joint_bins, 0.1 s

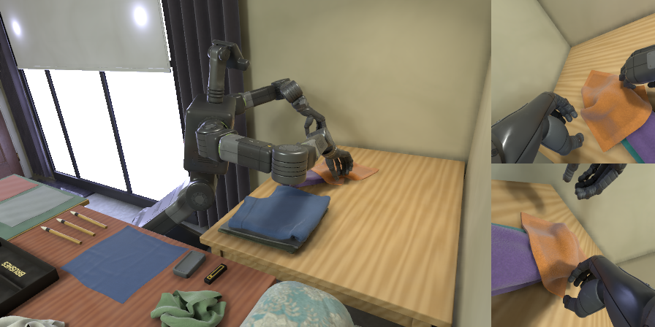R joints 101 47 -97 115 -118 46 -162, 524 -94 823, 25 -6 -97, 53 84 9, 25, tips 15 27 124, 21 66 125, 4 66 125, -12 67 121, -27 70 109. L joints 107 33 -80 122 68 -103 94, 460 86 923, -5 -1 -100, -98 -18 5, 30, tips 15 -24 124, 21 -69 125, 4 -69 126, -12 -69 121, -28 -72 110. Torso joints 171. Base. Camera 226 -1292 1413, -5 92 -40, 100 2 -7

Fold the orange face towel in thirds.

128 128 128 128 128 128 128 65 128 128 128 128 128 128 128 128 128 128 128 128 128 128 128 128 128 128 128 128 128 128 81 128 128 128 128 128 128 128 128 128 128 128 128 128 128 128 128 128 128 128
